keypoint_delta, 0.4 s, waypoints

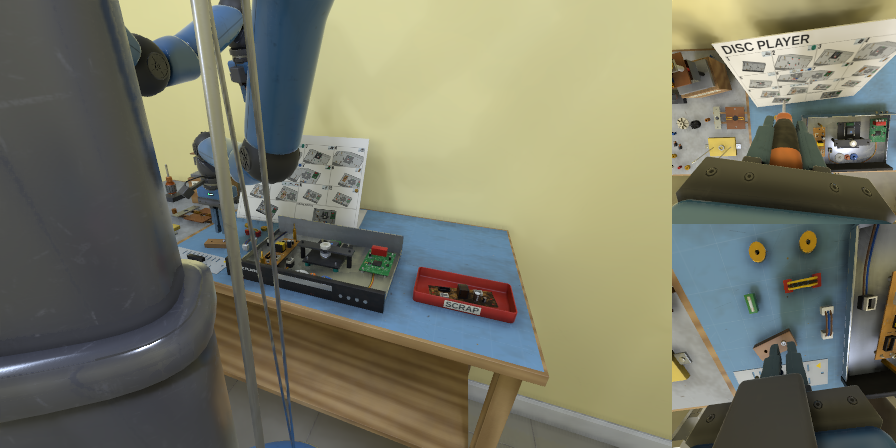R -312 380 771, 0 100 0, 94 0 -34, 11. L -223 77 924, 8 97 23, 84 6 -54, 29. Base. Camera 436, 0 43 90, 100 -1 0

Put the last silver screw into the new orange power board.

R500531503495501501503501498 L500500500475498516524501484 B500500500
